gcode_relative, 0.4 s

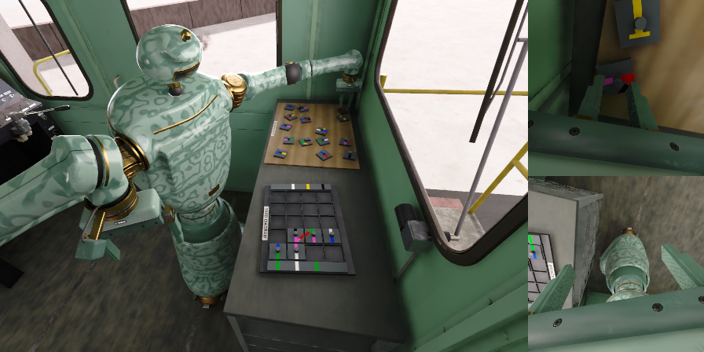R 363 -340 251, 0 1 -100, -64 -77 -1, 110. L 389 746 53, 1 -1 -100, -90 -43 -1, 30. Base. Camera 707 -410 662, -43 58 -69, 83 56 -5

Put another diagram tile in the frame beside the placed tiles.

T2 G91 G1 X-2.8 Y0.7 Z-11.5
